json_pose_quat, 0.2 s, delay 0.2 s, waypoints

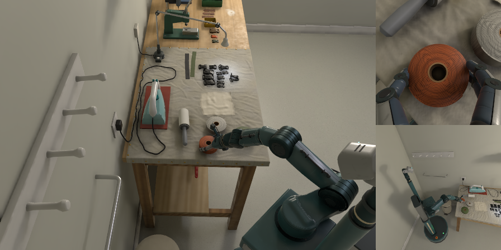R 570 -106 22, 65 0 -76, 1 -100 0, 82, tips 0 -49 123, 10 47 123, -10 48 123. Camera -13 608 1217, 47 -46 -76, -69 -72 1
{"arm": {"position": [0.570, -0.106, 0.022], "rotation": [0.001, -0.938, -0.003, -0.348], "gripper": 0.082, "thumb": [0.000, -0.049, 0.123], "index": [0.010, 0.047, 0.123], "middle": [-0.010, 0.048, 0.123]}}

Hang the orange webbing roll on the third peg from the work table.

{"arm": {"position": [0.570, -0.106, 0.040], "gripper": 0.068, "thumb": [0.000, -0.020, 0.121], "index": [0.010, 0.023, 0.122], "middle": [-0.010, 0.023, 0.122]}}
